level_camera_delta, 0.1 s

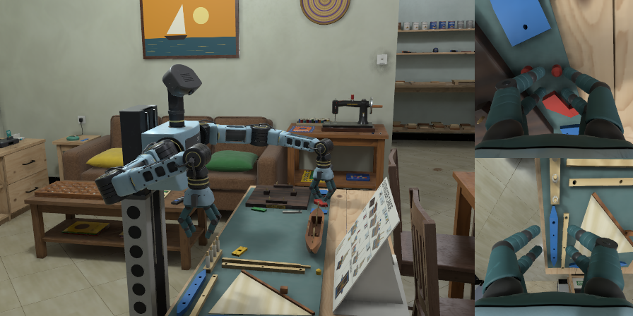R -117 528 1338, 0 100 0, 98 0 -21, 39, tips 19 -27 131, 19 28 131, -19 27 131, -19 -28 131. L 361 661 2057, 0 100 0, 83 0 -56, 25, tips 19 21 131, 19 -21 131, -19 -21 131, -19 20 131. Base. Camera 687, 0 23 97, 100 2 0

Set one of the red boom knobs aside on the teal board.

R500500500500500500499t500500500i500500500m500500500r500500500 L501500499500500500491t500495500i500505500m500505500r500495500 B500500500
